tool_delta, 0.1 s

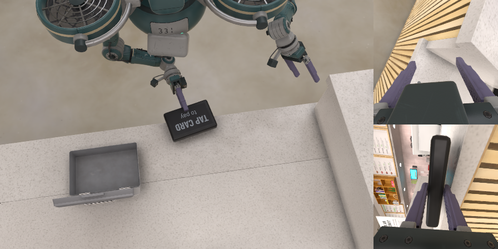R -41 1267 613, 33 3 -94, -1 100 3, 30. L 391 1125 672, 55 78 -30, 52 -60 -60, 80. Camera 1302, -3 92 40, 100 3 0

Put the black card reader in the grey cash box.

R516455513494501501471 L500500500
